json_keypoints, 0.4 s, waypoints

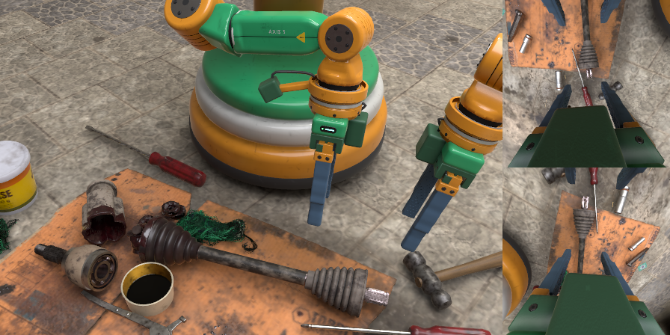R 405 9 194, 19 -6 -98, 93 -30 20, 59. L 447 123 193, 7 -25 -97, -94 30 -14, 59. Camera 860 -92 655, -75 1 -66, 2 100 0
{"right": {"points": [382.9, 16.4, 311.6, 368.5, 20.9, 186.2, 442.1, -3.1, 201.7]}, "left": {"points": [438.8, 153.1, 309.2, 410.0, 135.0, 187.5, 484.6, 111.6, 198.9]}}

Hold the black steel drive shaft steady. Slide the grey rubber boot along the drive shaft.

{"right": {"points": [383.3, 16.1, 224.3, 368.9, 20.6, 98.9, 442.4, -3.3, 114.4]}, "left": {"points": [439.0, 152.4, 222.0, 410.2, 134.3, 100.3, 484.8, 111.0, 111.8]}}
